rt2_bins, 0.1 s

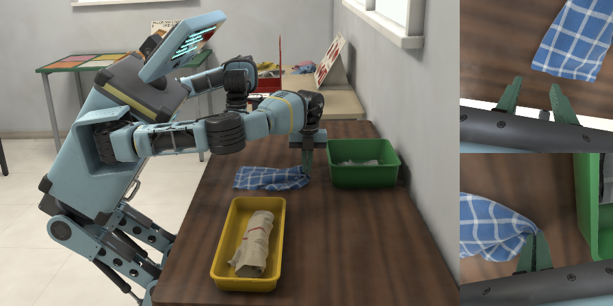R 627 -97 57, -2 1 -100, 100 0 -2, 3. L 409 17 104, 0 0 -100, -5 -100 0, 45. Base. Camera 583 -1496 645, -13 93 -35, 99 11 -6

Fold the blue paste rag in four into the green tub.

0 133 128 124 128 128 128 247 128 124 127 128 129 131 152 128 128 128
